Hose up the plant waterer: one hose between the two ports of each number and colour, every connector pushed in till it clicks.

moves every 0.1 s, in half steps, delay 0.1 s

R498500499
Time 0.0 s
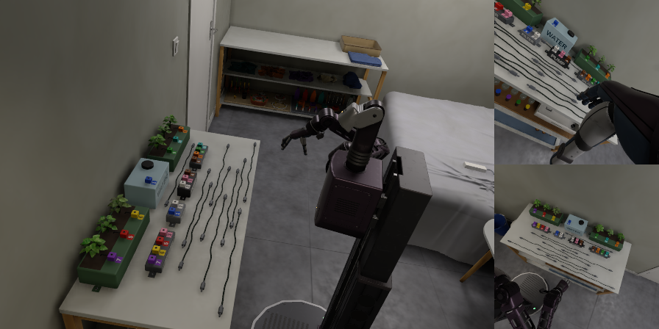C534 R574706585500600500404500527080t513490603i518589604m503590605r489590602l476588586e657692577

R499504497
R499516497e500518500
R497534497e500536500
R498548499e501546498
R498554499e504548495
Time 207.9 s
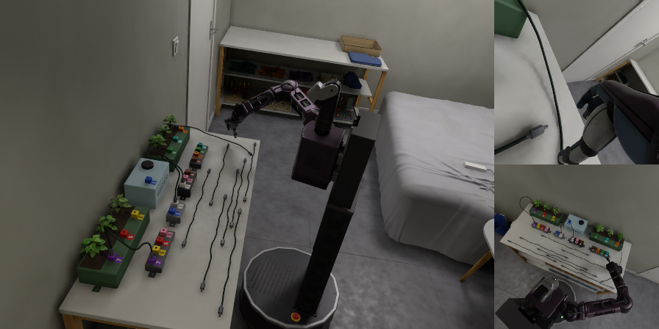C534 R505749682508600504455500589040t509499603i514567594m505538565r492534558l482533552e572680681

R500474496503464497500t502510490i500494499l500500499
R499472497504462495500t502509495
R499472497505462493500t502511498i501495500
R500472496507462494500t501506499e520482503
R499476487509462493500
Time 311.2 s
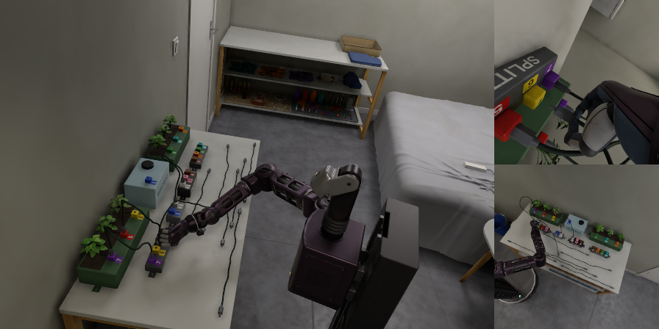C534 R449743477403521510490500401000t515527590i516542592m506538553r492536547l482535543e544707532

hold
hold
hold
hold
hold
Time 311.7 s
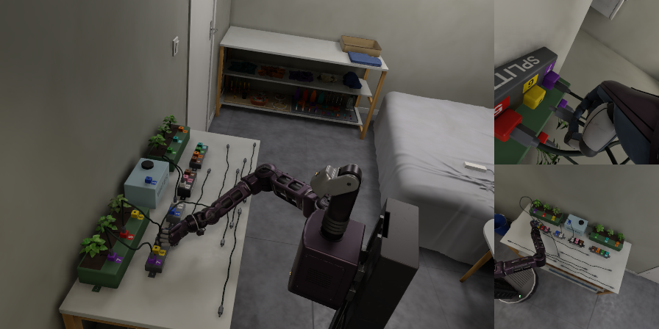C534 R449743477403521510490500401000t515527590i516542592m506538553r492536547l482535543e544707532

hold
hold
hold
hold
hold
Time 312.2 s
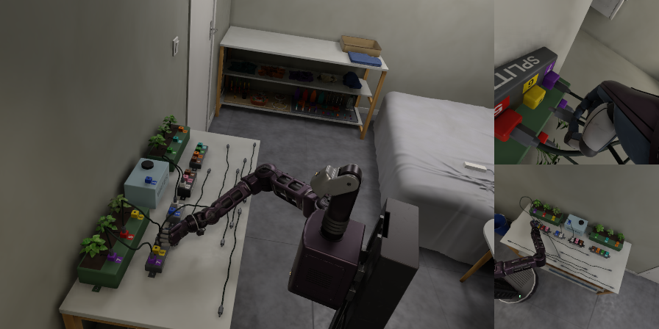C534 R449743477403521510490500401000t515527590i516542592m506538553r492536547l482535543e544707532

hold
hold
hold
hold
hold
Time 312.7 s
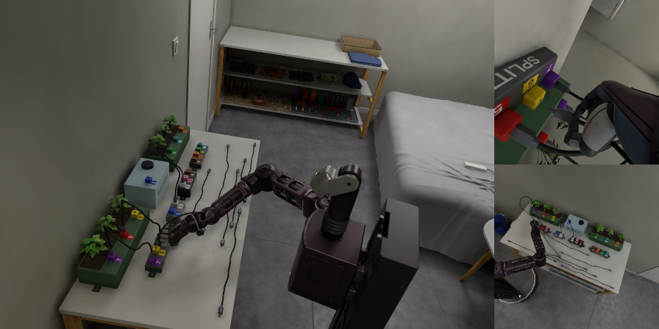C534 R449743477403521510490500401000t515527590i516542592m506538553r492536547l482535543e544707532

hold
hold
R495504496499500491500
R489508496498502484500
R487510495498500482500
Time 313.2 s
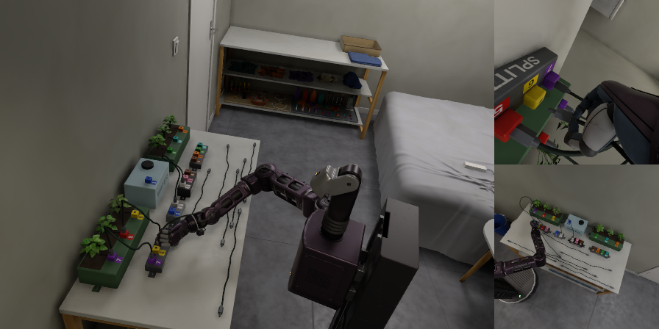C534 R449743477403523510490500401000t515527590i516542592m506538553r492536547l482535543e543706531

R491510496499500487500
hold
hold
hold
R500500496498500489500
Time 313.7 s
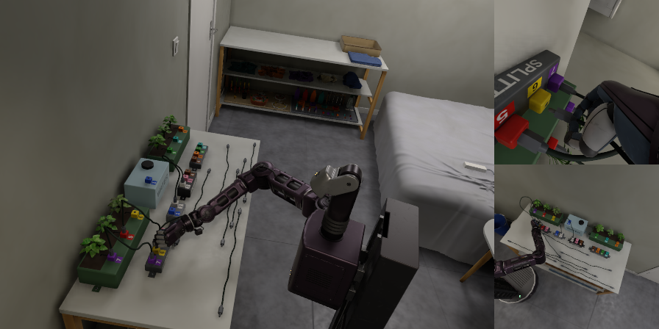C534 R447745476406532510489499401000t515527590i516542592m506538553r492536547l482535543e540704530

R500500496496500477500
R499500497496500477500
R501502498498500482500
R501504498
R501506498500498496500
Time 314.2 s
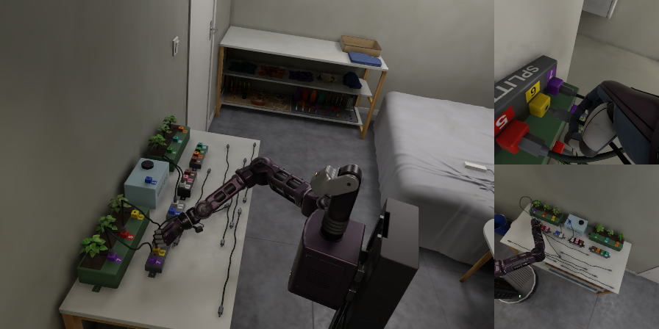C534 R447746476411545509489498401000t515527590i516542592m506538553r492536547l482535543e538697528

R501510498
R501512498500500500500
R501512496
R501514496
R501514498t501511495i502489492
